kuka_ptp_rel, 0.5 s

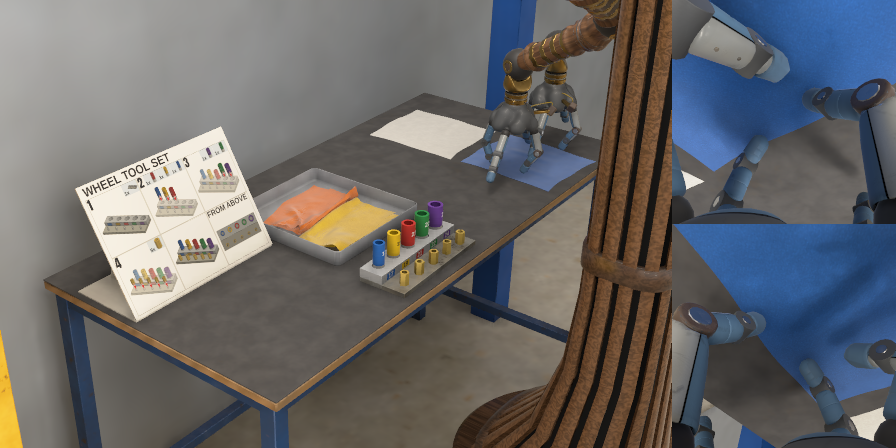R joints 93 68 -132 103 54 -59 19, 405 -520 26, 0 0 -100, 99 17 0, 58, tips 0 -39 179, 146 0 157, 0 39 179, -146 0 157. L joints -93 65 114 64 -75 -58 29, 414 -317 26, 0 0 -100, -99 -17 -1, 58, tips 0 39 179, 146 0 158, 0 -39 179, -146 0 157. Torso joints 601. Base. Camera -778 1902 1166, 56 -69 -47, -78 -63 0

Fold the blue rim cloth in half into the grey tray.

R: PTP_REL {A1 -0.27, A2 -0.71, A3 -0.20, A4 -1.15, A5 -0.23, A6 0.46, A7 -0.33}
R: GRIP(58.0)
L: PTP_REL {A1 0.40, A2 -0.67, A3 -0.12, A4 -1.07, A5 0.14, A6 0.35, A7 0.46}
L: GRIP(58.1)
